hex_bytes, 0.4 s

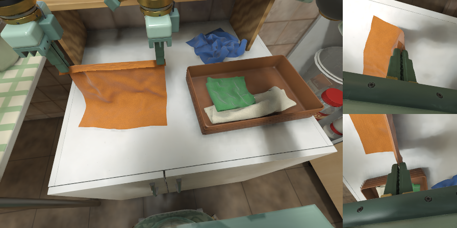R -30 284 333, 0 100 -1, -14 1 99, 2. L -272 279 300, 0 100 0, -14 0 99, 2. Base. Head -8 60. Camera 441, 0 87 50, 100 0 0

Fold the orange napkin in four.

7FD98F975800800800F9380698697B800800800F8F800800800800800
